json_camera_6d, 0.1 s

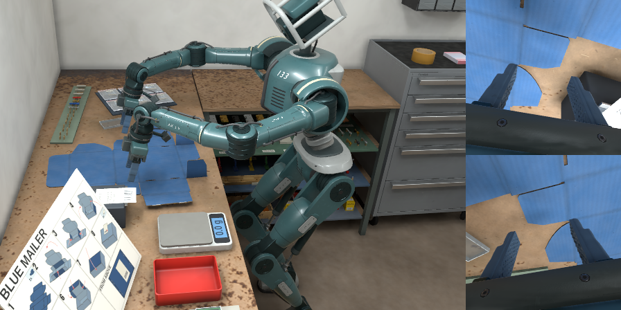R -399 -107 1825, -30 88 38, 26 46 -85, 66. L -321 50 1558, -32 83 46, 24 54 -81, 66. Base. Camera 913, 6 -87 -50
{"right": {"position": [-0.399, -0.107, 1.825], "rotation": [0.918, 0.156, 0.364, 0.261, 0.455, -0.851], "gripper": 0.066}, "left": {"position": [-0.321, 0.050, 1.558], "rotation": [0.916, 0.149, 0.372, 0.240, 0.539, -0.807], "gripper": 0.066}, "base": [0.000, 0.000, 0.000]}

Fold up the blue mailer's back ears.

{"right": {"position": [-0.402, -0.085, 1.840], "rotation": [0.919, 0.161, 0.361, 0.262, 0.435, -0.861], "gripper": 0.066}, "left": {"position": [-0.321, 0.075, 1.571], "rotation": [0.913, 0.145, 0.381, 0.242, 0.558, -0.794], "gripper": 0.066}, "base": [0.000, 0.000, 0.000]}
